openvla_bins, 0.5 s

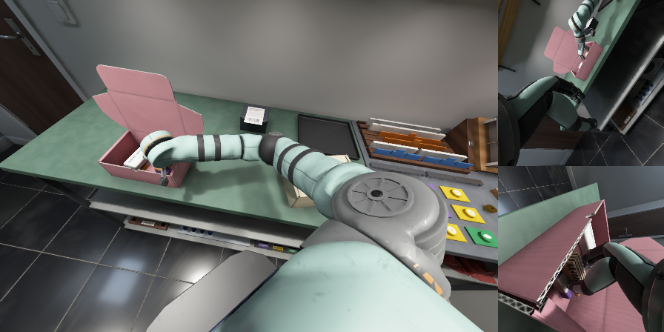R -296 -21 583, 6 17 98, -96 -25 10, 28, tips 13 19 104, 18 60 105, 3 58 105. L -498 227 210, -21 40 89, -33 83 -45, 43, tips 12 -11 104, 18 -67 105, 3 -67 105. Base. Head -36 47. Camera 514, 7 -60 -79

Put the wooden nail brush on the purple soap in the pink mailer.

128 129 130 128 128 128 111 127 117 130 128 137 130 128 133 129 128 128 128 128 128 128 138 128 128 128 128 128 128 128 128 128 128 128 128 128 128
